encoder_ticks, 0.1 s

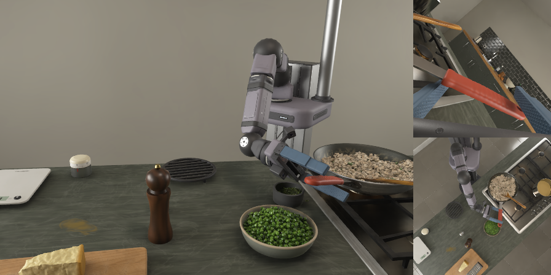R joints -20 63 86 121 71 -18, 574 422 128, 27 96 -3, 70 -17 70, 128. Torso joints 883. Camera 1297 633 475, -74 -59 -33, -63 78 1
1821,2769,3021,3424,2853,1844,128,883

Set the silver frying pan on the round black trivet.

1806,2794,2983,3442,2855,1885,128,883
